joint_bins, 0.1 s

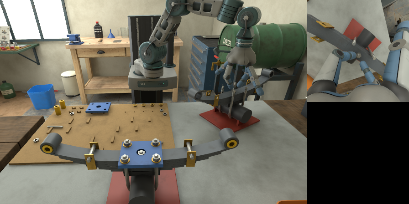R joints -17 -36 26 80 0 74 -57, 481 392 175, 0 0 -100, -33 94 0, 22, tips 0 -20 157, 124 0 138, 0 21 158, -124 0 138. Torso joints 591. Base. Camera 1216 36 487, -89 1 -46, 2 100 -2

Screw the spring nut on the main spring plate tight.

129 127 129 131 128 124 128 34 128 128 128 128 128 128 128 128 128 128 128 128 128 128 128 128
